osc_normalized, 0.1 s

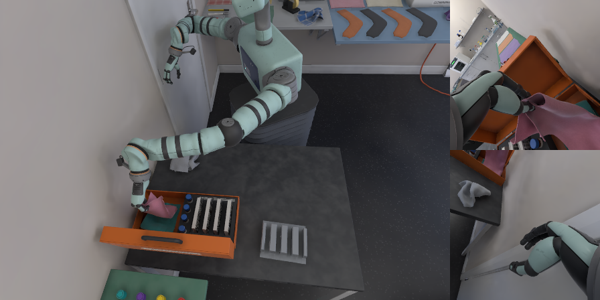R 425 -180 221, 0 0 -100, 88 47 0, 36, tips 13 15 104, 18 64 105, 4 64 105. L 677 425 217, 0 -1 -100, -40 -92 1, 0, tips 12 -33 105, 19 -41 105, 3 -40 106. Base. Camera 487 882 1010, -14 -58 -80, -94 34 -8

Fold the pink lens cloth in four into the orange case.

[0.000, 0.000, 0.000, 0.000, 0.000, 0.000, 0.11, 0.000, 0.000, 0.000, 0.000, 0.000, 0.000, 0.000, 0.000, 0.000, 0.000, 0.004, 0.000, 0.000, 0.000, 0.000, 1.00, 0.000, 0.000, 0.000, 0.000, 0.000, 0.000, 0.000, 0.000, 0.000, 0.000, 0.000, 0.000]
